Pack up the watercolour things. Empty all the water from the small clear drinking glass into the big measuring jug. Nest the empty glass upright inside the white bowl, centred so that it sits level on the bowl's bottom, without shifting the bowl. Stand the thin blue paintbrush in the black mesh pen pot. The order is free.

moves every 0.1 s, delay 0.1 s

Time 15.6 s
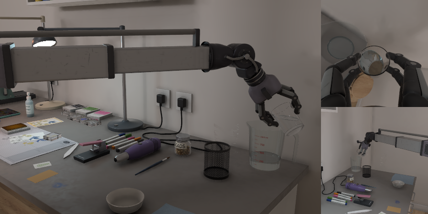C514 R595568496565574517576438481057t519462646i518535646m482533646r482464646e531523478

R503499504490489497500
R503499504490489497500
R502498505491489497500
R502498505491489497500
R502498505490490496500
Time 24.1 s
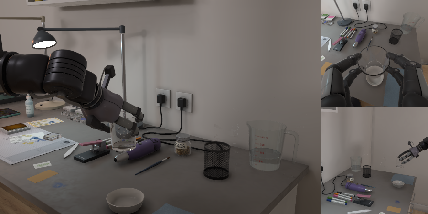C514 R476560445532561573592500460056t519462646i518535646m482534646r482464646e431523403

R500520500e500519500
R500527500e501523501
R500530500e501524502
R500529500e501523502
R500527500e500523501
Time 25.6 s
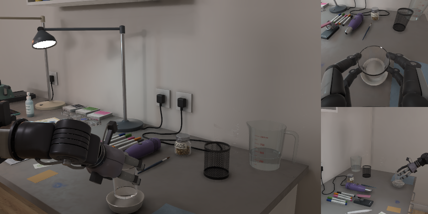C514 R476592445532561573592500460056t519462646i518535646m482534646r482464646e431555403

hold
hold
R500503500
R500509500e500509500
R500517499e500517500
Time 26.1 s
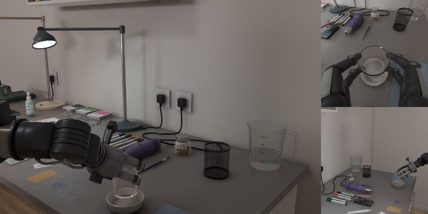C514 R476593445532561573592500460056t519462646i518535646m482534646r482464646e431555404

R500522499e500521500
R500522500e500522500
R500515500e500515500
R500506500
hold
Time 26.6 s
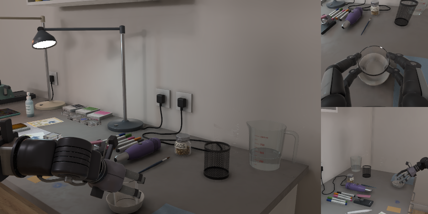C514 R476601445532561573592500460056t519462646i518535646m482534646r482464646e431564403

hold
hold
Rt499522495i500466490m500467490r500535490
Rt499519497i500469492m500470492r500532492
Rt500503503i500488502m500489502r500513502
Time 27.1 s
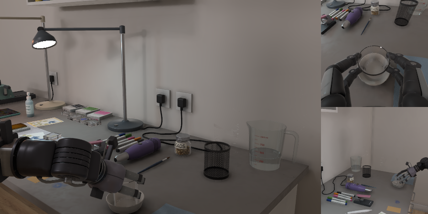C514 R476602445532560573592500460057t519462646i518535646m482534646r482464646e431564403

Rt500481505i500516505m500515505r500484505
Rt500467500i500536500m500536501r500465500
Rt500468497i500536497r500465497
Rt500483496i500525495m500525496r500475495
Rt500493498m500512496
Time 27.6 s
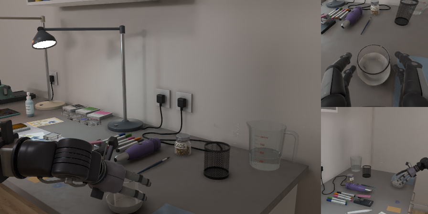C514 R476602445532561573592500460115t519433648i518564649m482562650r482436649e432565403

Ri500504499m500506498r500496499
hold
Rt500498500
Rt499500500
R500498500t500501500
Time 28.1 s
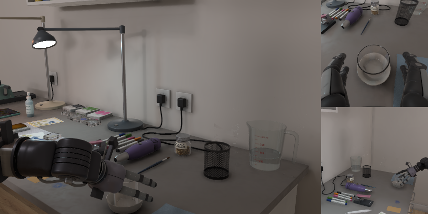C514 R476602445532561573592500460126t519425646i518574646m482574646r482426646e431564403

R500491500t500501500e500491500
R500483500e500483500
R500475500e499478499
R500470500e499476498
R500471500e499477499
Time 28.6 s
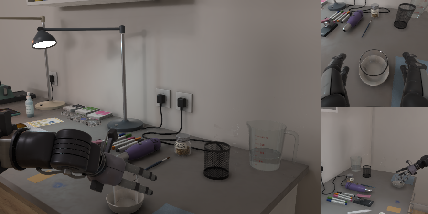C514 R476597445532561573592500460126t519426646i518574647m482574646r482426646e431559403

R500474500e499477500
R500475500e500477500
R500474500e500477500
R500473500e500477500
R500475500e500477500
